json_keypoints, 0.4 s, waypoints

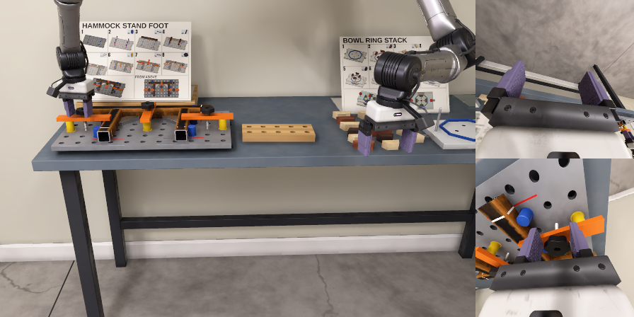R -136 -685 107, 0 0 -100, -35 -94 0, 49. L 447 49 180, 0 0 -100, 0 -100 0, 94. Base. Camera 1278 -463 593, -88 18 -44, 20 98 0
{"right": {"points": [-136.5, -684.6, 227.5, -124.4, -652.6, 107.4, -148.6, -716.9, 107.5]}, "left": {"points": [446.9, 48.9, 299.8, 447.0, -8.2, 179.8, 446.9, 105.8, 179.8]}, "base": [0.0, 0.0, 0.000]}

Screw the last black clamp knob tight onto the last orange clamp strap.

{"right": {"points": [-181.9, -674.6, 226.8, -174.2, -640.8, 106.9, -189.6, -707.7, 106.7]}, "left": {"points": [446.0, 49.5, 299.5, 445.9, -7.5, 179.5, 445.9, 106.5, 179.6]}, "base": [0.0, -0.2, 0.000]}
